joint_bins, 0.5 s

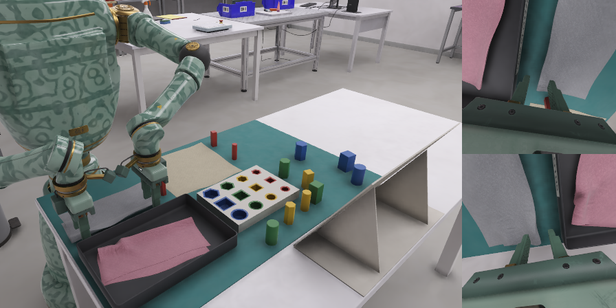R joints 40 13 -35 92 151 146 69, 478 -140 789, -5 0 -100, 100 -1 -5, 37. L joints 89 15 -109 83 108 -80 3, 482 51 789, -4 -1 -100, -100 1 4, 37. Torso joints 297. Base. Camera 1198 -311 1367, -64 59 -49, 67 74 1

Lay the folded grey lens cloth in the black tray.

127 134 125 143 126 138 129 86 134 133 127 145 124 128 141 86 128 128 128 128
